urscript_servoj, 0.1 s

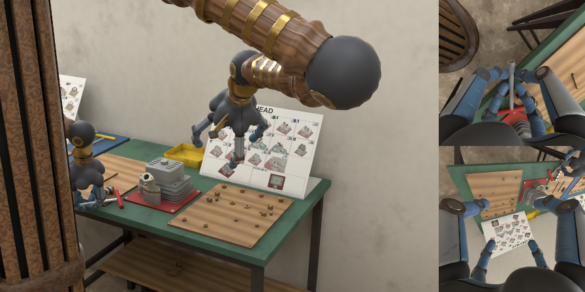R joints 79 70 -129 139 43 -48 7, 427 -120 319, 24 52 -82, 35 74 58, 129, tips 0 -75 179, 74 0 179, 0 74 179, -74 0 179. L joints -55 -48 16 113 -4 -73 -21, 231 353 13, 11 27 -96, -41 89 21, 27, tips 0 23 179, 23 0 179, 0 -23 179, -23 0 179. Torso joints 662. Base. Camera -438 -1083 807, 61 70 -36, 75 -66 0
servoj([1.3794, 1.2164, -2.2521, 2.4247, 0.7570, -0.8328, 0.1198]) # right
rq_move(86) # right
set_thumb([0.000, -0.075, 0.179]) # right
set_index([0.074, 0.000, 0.179]) # right
set_middle([0.000, 0.074, 0.179]) # right
set_ring([-0.074, 0.000, 0.179]) # right
servoj([-0.9622, -0.8435, 0.2747, 1.9779, -0.0743, -1.2696, -0.3651]) # left
rq_move(220) # left
set_thumb([0.000, 0.023, 0.179]) # left
set_index([0.023, 0.000, 0.179]) # left
set_middle([0.000, -0.023, 0.179]) # left
set_ring([-0.023, 0.000, 0.179]) # left
set_torso([0.662])
set_base([0.000, 0.000, 0.0000])

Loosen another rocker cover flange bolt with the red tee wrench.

set_ring([-0.075, 0.000, 0.179]) # right
servoj([-0.9631, -0.8432, 0.2759, 1.9763, -0.0723, -1.2701, -0.3666]) # left
rq_move(233) # left
set_thumb([0.000, 0.019, 0.180]) # left
set_index([0.018, 0.000, 0.179]) # left
set_middle([0.000, -0.017, 0.179]) # left
set_ring([-0.018, 0.000, 0.179]) # left
set_base([0.000, 0.000, -0.0001])
